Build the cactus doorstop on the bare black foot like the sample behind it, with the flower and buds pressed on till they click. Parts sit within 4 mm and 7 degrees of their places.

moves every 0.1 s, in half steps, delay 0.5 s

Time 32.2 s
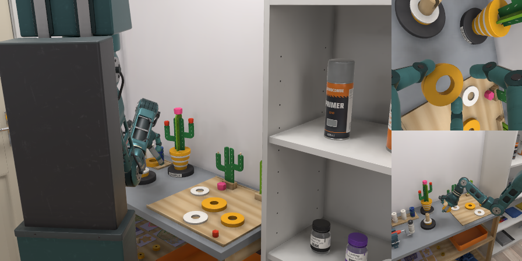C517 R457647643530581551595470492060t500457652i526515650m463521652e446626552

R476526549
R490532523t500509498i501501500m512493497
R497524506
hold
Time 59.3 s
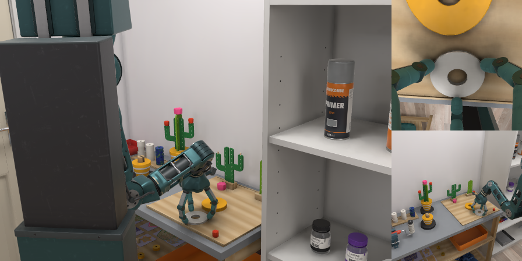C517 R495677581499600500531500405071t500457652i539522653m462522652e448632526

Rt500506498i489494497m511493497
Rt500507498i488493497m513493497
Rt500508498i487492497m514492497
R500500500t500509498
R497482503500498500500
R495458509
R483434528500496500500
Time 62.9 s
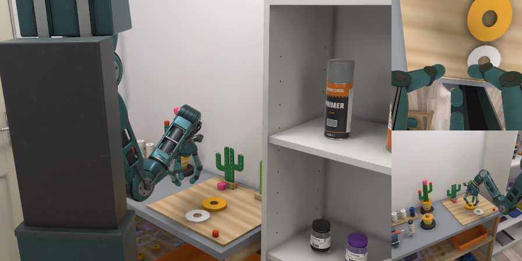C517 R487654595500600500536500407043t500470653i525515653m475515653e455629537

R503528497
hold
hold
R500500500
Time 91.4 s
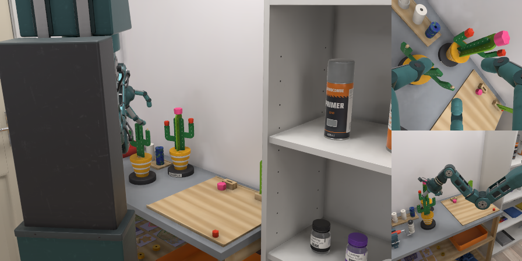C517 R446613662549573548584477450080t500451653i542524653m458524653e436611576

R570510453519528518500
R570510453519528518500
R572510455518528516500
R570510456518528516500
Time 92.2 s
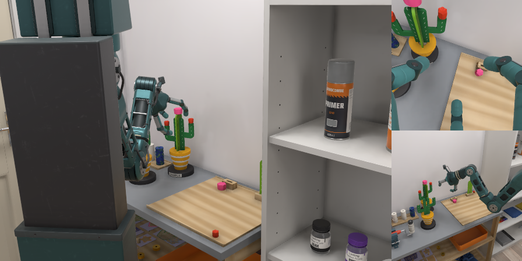C517 R478615641548573548557516419084t500449652i544525653m456525653e449624555

R569514458519528518500
R571516459519528518500
R571516459518528516500
R572516458518528516500
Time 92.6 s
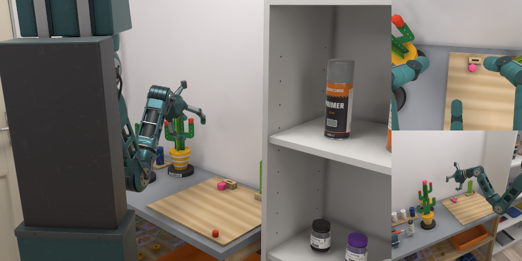C517 R493617632548573548536534413084t500449652i544525653m456525653e451627546

R572516458518528516500
R573518459519528518500
R574522462519528518500
R576524462518530516500
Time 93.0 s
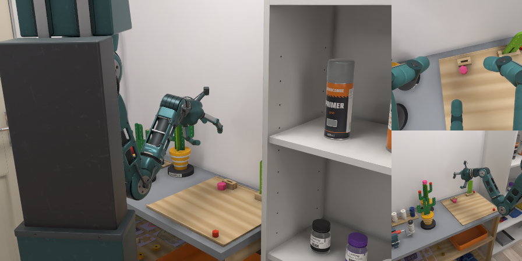C517 R508620623549573548512549414084t500449652i544525653m456525653e453629538

R579526464518530516500
R581532469518528516500
R580540481518528516500
R575544493518526516500
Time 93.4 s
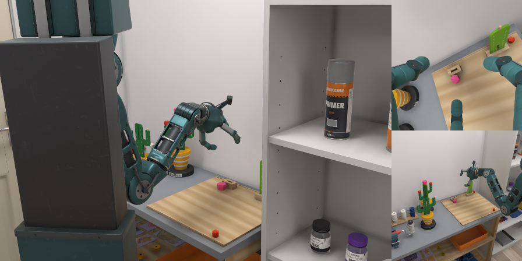C517 R524624614549573548487560421084t500449652i544525653m456525653e454630534

R557542503513520512500
R536536511507514507500
R515520511503508503500
R503506506
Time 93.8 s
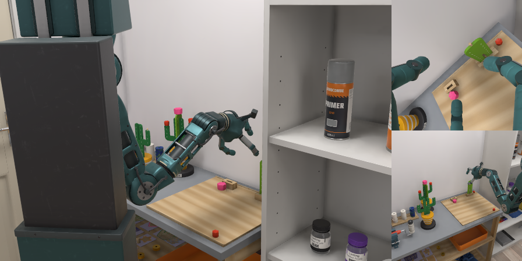C517 R540630606549573548463567435084t500449652i544525653m456525653e458629533

hold
hold
R507510507t500506500i495497500m505497500
R515522514t500511500i490494500m510494500
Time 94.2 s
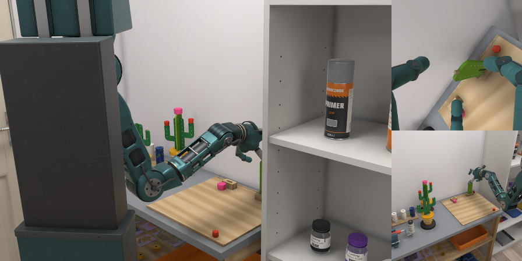C517 R553639606549573547448568449084t500449652i544525653m456525653e463627535

R518526519t500512500i490494500m510494500
R515524516501502501500t500512500i489494500m511494500
R510512510t500511500i490494500m510494500
R503504503500500500500t500504499i494497498m506497498
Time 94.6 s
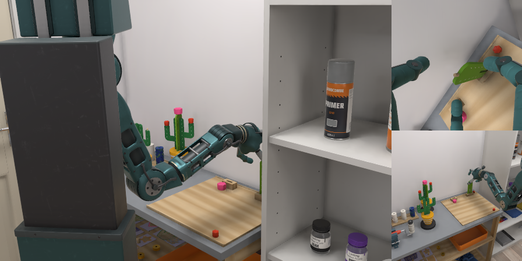C517 R554639607550573547447568450084t500449652i544525653m456525653e463627535

Rt500507498i489494496m510494496
Rt500509496i484491493m516491493
Rt500510497i483490494m517490494
Rt500506498
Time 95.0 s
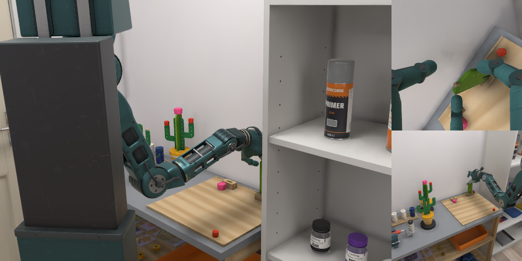C517 R557644610550573547447568450061t500461652i534519653m466519653e465626537

hold
hold
hold
hold
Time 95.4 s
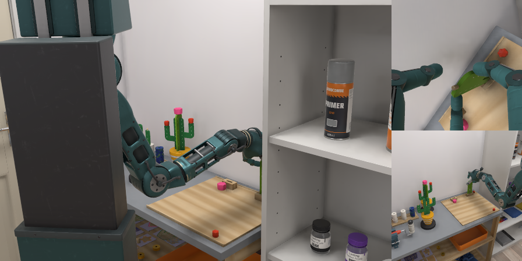C517 R557645611550573547447568450048t500471650i530517652m470517652e466626538

R500478500
R497454500500498500500
R485432502500490500500
R468424505500482500500
R443426515500474500500
R420434527500470500500
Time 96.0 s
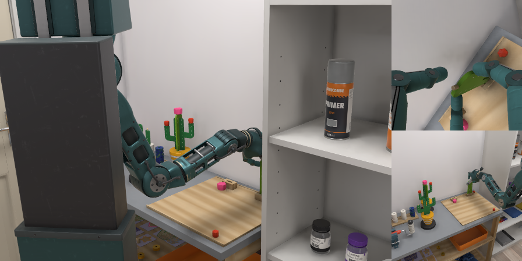C517 R557645611550573547447568450044t500477649i530517652m471517652e466626538

R409442533500466500500
R407446536500466500500
R404450539501464501500
R405452540501464501500
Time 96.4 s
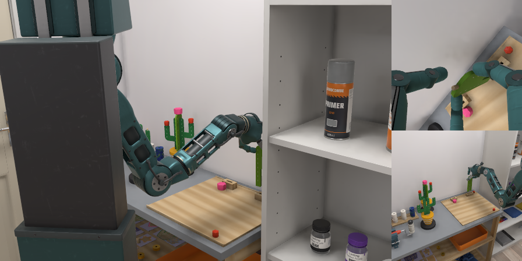C517 R552630612545573551451568446044t500477649i530517652m471517652e467625538

R408452543500462500500
R408454546499462501500
R407456547499462501500
R408454549501462501500
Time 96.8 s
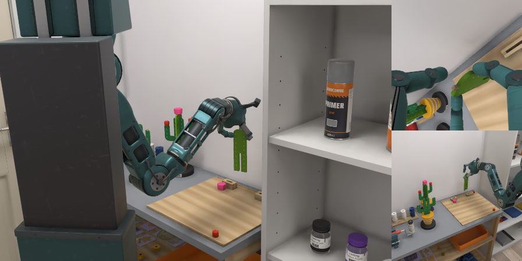C517 R533618619532573561466569436044t500477649i530517652m471517652e465626539

R408456549501462501500
R409456552500462500500
R410458553500462500500
R410460553501462501500
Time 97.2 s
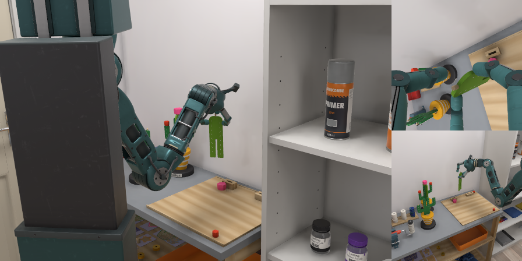C517 R512608628514573567485568429044t500477649i530517652m471517652e466624544

R409462554501462501500
R409462554500464500500
R409464557500464500500
R409468557500464503500
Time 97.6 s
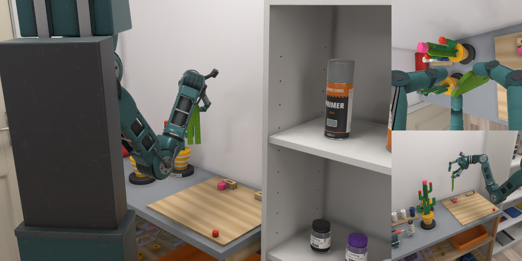C517 R492598639496573568505568427044t500477649i530517652m471517652e468620553

R407472559501466501500
R407476559500468500500
R407484559500468500500
R414494554501470501500
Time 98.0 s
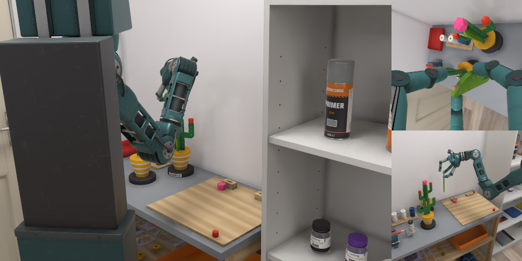C517 R472590651478573564525568431044t500477649i530517652m471517652e468613565

R439510539501476501500
R465520523501484501500
R486516509501492501500
hold
